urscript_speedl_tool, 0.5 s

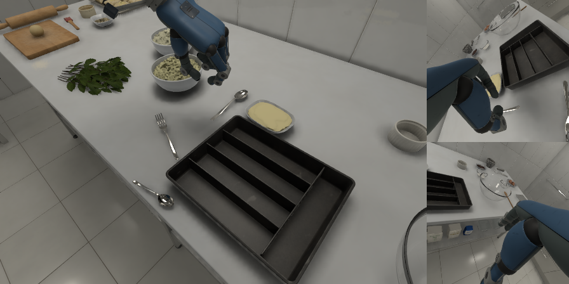R -139 283 -119, 0 100 0, 100 0 5, 154, tips 26 -17 196, 37 167 199, 7 168 200, -22 168 194. L -36 382 568, 9 99 13, -88 2 47, 11, tips 29 -48 176, 32 -100 178, 11 -70 120, -18 -64 107. Camera 521, -3 76 65, 100 3 0

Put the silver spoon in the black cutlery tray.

speedl(in_tool([0.000, 0.000, 0.000, 0.00, 0.00, 0.00]), a=5) # right
rq_move(0) # right
set_thumb([0.000, 0.000, 0.000]) # right
set_index([0.000, 0.000, 0.000]) # right
set_middle([0.000, 0.000, 0.000]) # right
set_ring([0.000, 0.000, 0.000]) # right
speedl(in_tool([-0.065, -0.046, 0.094, 0.04, -0.04, 0.16]), a=5) # left
rq_move(239) # left
set_thumb([0.000, 0.000, 0.002]) # left
set_index([0.000, -0.006, 0.002]) # left
set_middle([0.000, 0.000, 0.003]) # left
set_ring([0.000, 0.000, 0.003]) # left
